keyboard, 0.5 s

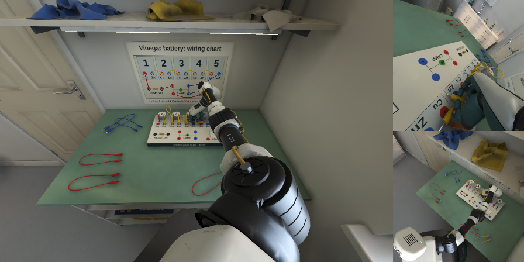R 1 587 652, -1 100 5, -96 0 -28, 1, tips 18 35 107, 19 57 108, 7 45 62, -10 43 56, -22 42 51. Base. Head -50 45. Camera 1483, 1 72 70, 100 -1 0

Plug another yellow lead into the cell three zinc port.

> d32 r35 s19 k4 q2 x1 thumb 0 -7 4 index -1 6 4 ring -1 1 -1
